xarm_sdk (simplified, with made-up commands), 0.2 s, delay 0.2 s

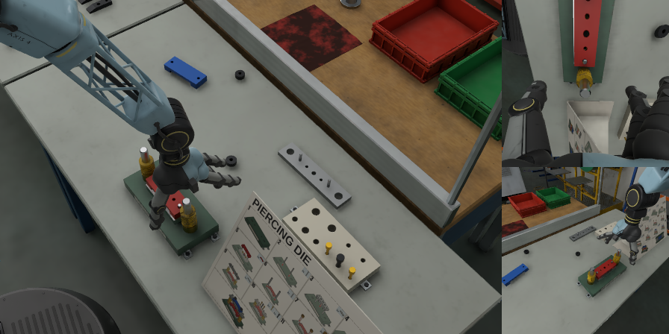R 575 -98 995, 4 1 -100, 98 20 5, 150, tips 0 -85 178, 30 124 157, 0 88 179, -30 121 160. Base. Camera 389 -820 2118, 26 54 -80, 90 -43 0
arm.set_servo_cartesian([574.9, -98.0, 994.8, 177.4, -0.1, 101.8])
arm.set_gripper_position(835)
arm.move_thumb(0.0, -85.3, 178.5)
arm.move_index(30.3, 124.3, 156.9)
arm.move_middle(0.0, 87.7, 179.2)
arm.move_ring(-30.3, 120.8, 160.4)
base.move(0.0, 0.0, 0.0)

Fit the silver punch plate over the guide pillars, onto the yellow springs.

arm.set_servo_cartesian([578.5, -97.2, 1006.7, 177.4, -0.1, 101.8])
arm.set_gripper_position(850)
arm.move_thumb(0.0, -89.0, 175.9)
arm.move_index(30.3, 124.1, 157.2)
arm.move_middle(0.0, 86.8, 178.4)
arm.move_ring(-30.3, 125.1, 157.2)
